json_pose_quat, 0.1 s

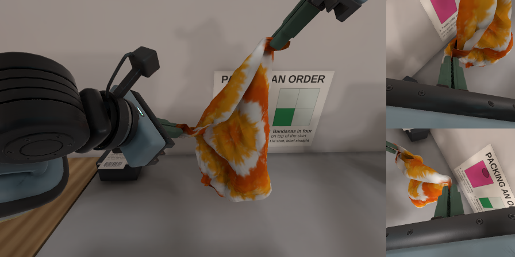R 576 -144 411, 61 34 -71, 79 -27 55, 2. L 551 37 253, 77 -47 -44, -64 -58 -50, 2. Base. Head 0 24. Camera 251 0 392, 91 0 -41, 0 -100 0
{"right": {"position": [0.576, -0.144, 0.411], "rotation": [0.076, 0.704, 0.601, 0.371], "gripper": 0.002}, "left": {"position": [0.551, 0.037, 0.253], "rotation": [0.012, -0.714, 0.459, -0.528], "gripper": 0.002}, "base": [0.000, 0.000, 0.000], "head": [0.000, 0.421]}

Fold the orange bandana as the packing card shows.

{"right": {"position": [0.575, -0.146, 0.408], "rotation": [0.072, 0.703, 0.604, 0.369], "gripper": 0.004}, "left": {"position": [0.553, 0.047, 0.266], "rotation": [0.000, -0.720, 0.467, -0.513], "gripper": 0.001}}
